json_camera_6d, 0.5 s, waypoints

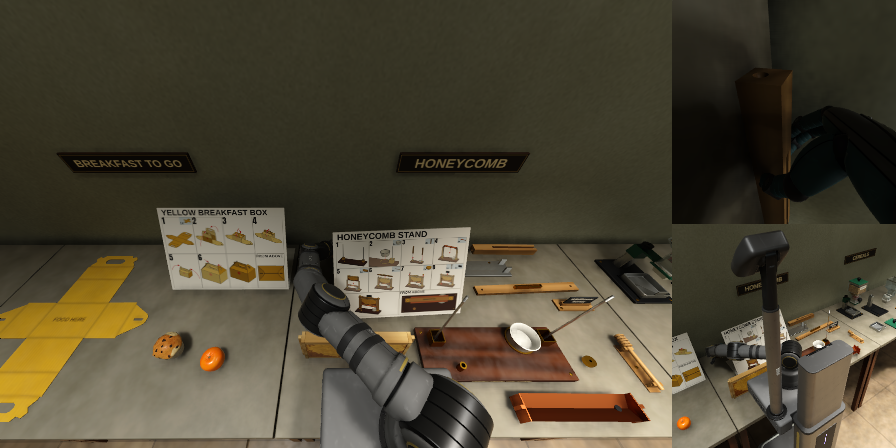R 37 112 968, 71 46 53, 2 -77 64, 30, tips 13 20 104, 20 63 105, 6 62 105. Base. Head 0 45. Camera 784, 0 -71 -71
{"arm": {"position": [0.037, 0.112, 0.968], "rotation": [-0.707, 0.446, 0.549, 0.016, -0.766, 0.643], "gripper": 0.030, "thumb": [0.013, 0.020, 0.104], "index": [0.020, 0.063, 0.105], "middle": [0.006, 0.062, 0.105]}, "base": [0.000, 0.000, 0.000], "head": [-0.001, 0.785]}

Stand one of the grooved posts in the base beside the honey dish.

{"arm": {"position": [0.040, 0.114, 0.969], "rotation": [-0.707, 0.446, 0.549, 0.016, -0.766, 0.643], "gripper": 0.020, "thumb": [0.013, 0.031, 0.101], "index": [0.019, 0.055, 0.104], "middle": [0.005, 0.056, 0.103]}, "base": [0.000, 0.000, 0.000], "head": [-0.002, 0.784]}
